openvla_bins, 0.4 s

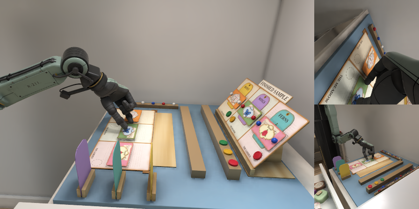R -106 60 740, 48 87 10, 23 -24 94, 21, tips 19 28 149, 20 84 150, 7 52 89, -14 48 79. Camera 378, 4 -93 -37

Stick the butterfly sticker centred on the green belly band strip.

129 117 123 128 128 128 47 128 128 128 128 128 128 128 128 128 128 128 128
